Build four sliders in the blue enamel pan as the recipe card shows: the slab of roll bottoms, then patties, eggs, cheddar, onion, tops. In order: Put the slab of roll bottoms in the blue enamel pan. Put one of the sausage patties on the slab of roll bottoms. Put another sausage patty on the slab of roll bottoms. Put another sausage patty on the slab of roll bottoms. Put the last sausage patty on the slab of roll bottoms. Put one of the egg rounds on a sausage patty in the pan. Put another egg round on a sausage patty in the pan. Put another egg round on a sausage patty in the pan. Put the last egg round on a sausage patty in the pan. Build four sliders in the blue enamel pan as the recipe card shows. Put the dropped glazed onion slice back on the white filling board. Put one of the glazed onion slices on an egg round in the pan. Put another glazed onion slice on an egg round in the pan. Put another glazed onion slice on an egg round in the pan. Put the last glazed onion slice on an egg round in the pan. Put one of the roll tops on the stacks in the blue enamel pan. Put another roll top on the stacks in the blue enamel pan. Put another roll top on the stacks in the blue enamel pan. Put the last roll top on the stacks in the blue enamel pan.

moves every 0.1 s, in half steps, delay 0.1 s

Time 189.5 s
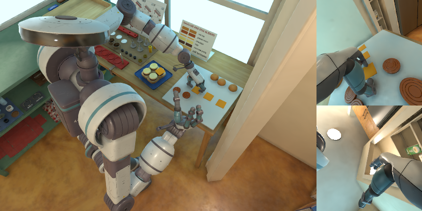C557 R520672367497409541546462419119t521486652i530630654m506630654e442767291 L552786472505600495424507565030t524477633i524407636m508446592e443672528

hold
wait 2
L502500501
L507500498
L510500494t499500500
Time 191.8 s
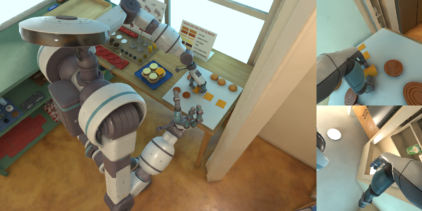C557 R520672367497409541546462419119t521486652i530630654m506630654e442767291 L554786470502600499424502565016t524467632i526416634m509446589e449669525

Lm500500496
L500504500t500498500i500502500m500500496
Lt500498500i500502500m500500496
L500502500t500498500i500502500
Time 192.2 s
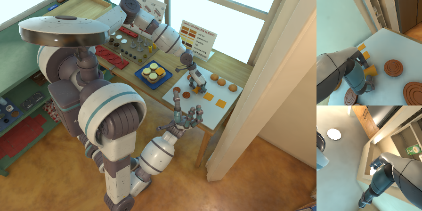C557 R520672367497409541546462419119t521486652i530630654m506630654e442767291 L554787470502600499424502565013t524466632i526419634m509446584e449669525

Lt500498500i500502500m500499498
Lt500498500i500502500
Lt500498500m500499499
Li500502500
hold
Lm500500501
Lt500498500i500501500m500501502
Li500501500m500500501
Lt500498500i500502500
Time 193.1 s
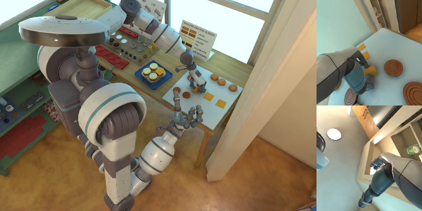C557 R520672367497409541546462419119t521486652i530630654m506630654e442767291 L554787470502600499424502565008t524462632i526423634m509445582e449669525

Lt500498500m500500499
L500500500i500502500m500500499
Lt500498500
Li500502500
L500498500t500498500
L500492500
L500480500t500500501i500500501
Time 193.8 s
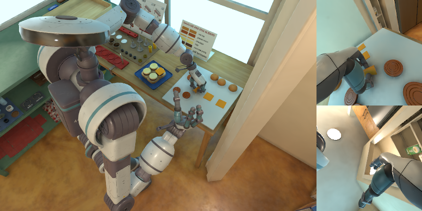C557 R520672367497409541546462419119t521486652i530630654m506630654e442767291 L554786470502600499424502565003t524459632i527426634m509445581e448669525

L498460501i500499501m500501503
L495438503m500501505e490450508
L487422511m500501507
L472418520
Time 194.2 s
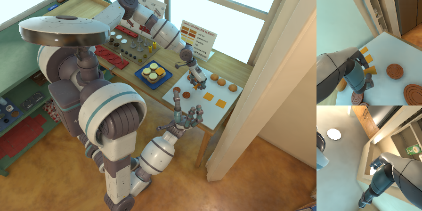C557 R520672367497409541546462419119t521486652i530630654m506630654e443767291 L554776471502600499424502565003t524459633i527425635m509446585e447663526

L450438534499502502500m500500504e436462531
L427468551499506502500e418484536
L411494561499506502500m500500502e403506539
L410502565500504500500e396516535
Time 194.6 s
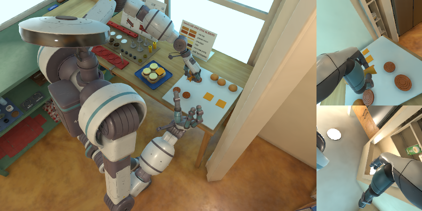C557 R520672366497409541546462420119t521486652i530630654m506630654e442767291 L539766481502600499425502567003t524459633i527425635m509446590e429654534

L410500565500504500500m500500501e395516528
L408500565499506502500e394516524
L409502563e398516519
L411502563499504502500m500500501e399514513
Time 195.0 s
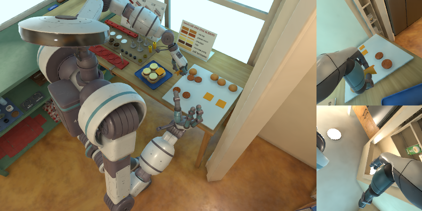C557 R520672367497409541546462420119t521486652i530630654m506630654e442767291 L522765493502600500428502569003t524459633i527425635m509446591e411656539

L410500565499506502500e400510509
L408502565e402510503
L409502563499504502500e405510500
L410498565501504502500e408506494
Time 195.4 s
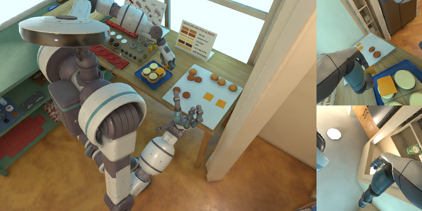C557 R520672367497409541546462420119t521486652i530630654m506630654e443767291 L500765508502600499430502571003t524459633i527425635m509446592e384659540

L411504561499506502500e415508492
L418502559
L433510549499504502500
L458518532
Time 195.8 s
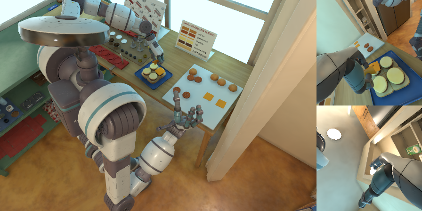C557 R520672367497409541546462420119t521486652i530630654m506630654e442767291 L484766519502600499432502573003t524459633i527425635m509446592e370661539

L482518514
L495512505
L501502502
hold
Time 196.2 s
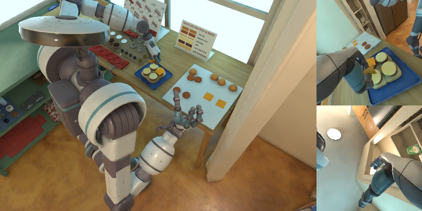C557 R520672367497409541546462419119t521486652i530630654m506630654e442767291 L480768522501600499433502574003t524459633i527425635m509446592e365663538

hold
hold
L500516500
L500532500
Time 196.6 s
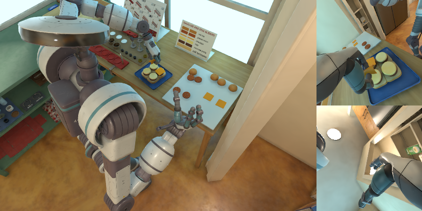C557 R520672367497409541546462419119t521486652i530630654m506630654e442767291 L480769522501600499433501574003t524459633i527425635m509446592e365663538

L500538500e518508503
L500534500e516506502
L500520500502500501500e508506502
Le502504501
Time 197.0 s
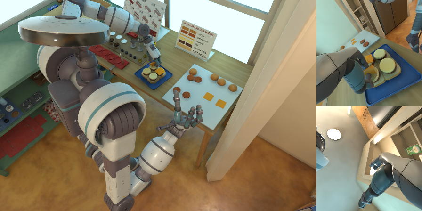C557 R520672367497409541546462419119t521486652i530630654m506630654e442767291 L480776522501600499433501574003t524459633i527425635m509446592e368665538

hold
hold
hold
Lt500502501i499498501
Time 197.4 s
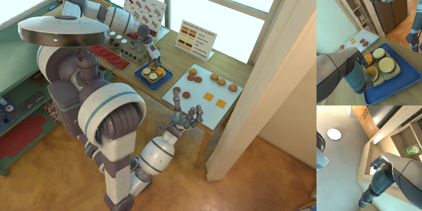C557 R520672367497409541546462419119t521486652i530630654m506630654e442767291 L480776522500600500433501574003t524459633i527425635m509446592e368665538

Lt500510502i498490502m500499501
Lt500515502i498484501
Lt500515501i498485501
hold
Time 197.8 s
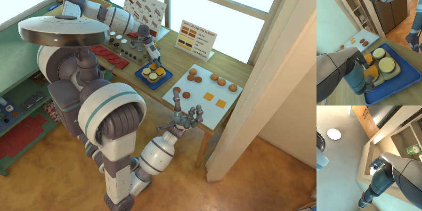C557 R520672367497409541546462419119t521486652i530630654m506630654e442767291 L480776522501600500433501574021t524470635i525413637m509445592e369665538

hold
Lt500502500
hold
hold
L502482499
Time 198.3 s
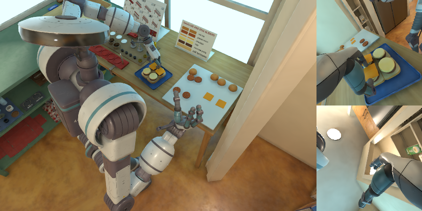C557 R520672367497409541546462419119t521486652i530630654m506630654e442767291 L480776522501600500433501574030t524477635i524407637m509445593e368665538

L510464494
L530452479
L552456460498498499500e535480507
L572472447498496499500e560482510
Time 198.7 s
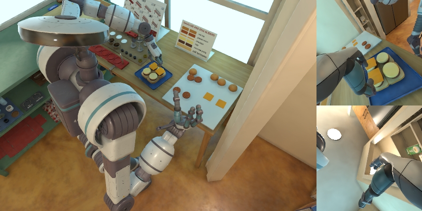C557 R520672367497409541546462419119t521486652i530630654m506630654e442767291 L484769519501600500432501574031t524477635i524407637m509445593e369663539

L587490438498494499500t500499500e576490510
L592498433t500500499i500500499e589494507
L590500433499496498500e594494504
L590498435499494498500t500500499e593494500
